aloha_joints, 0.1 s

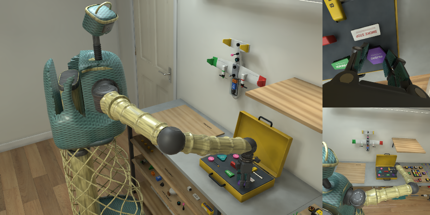R joints 93 65 65 88 -88 -68 32, 743 -551 73, -1 0 -100, -18 -98 0, 50. Torso joints 791. Base. Camera 80 -1703 1188, 17 87 -46, 98 -20 -2
[1.624, 1.141, 1.131, 1.534, -1.533, -1.187, 0.564, 0.45, 0.791, 0.000, 0.000, 0.000]

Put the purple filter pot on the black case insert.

[1.625, 1.142, 1.131, 1.534, -1.533, -1.187, 0.564, 0.53, 0.791, 0.000, 0.000, 0.000]
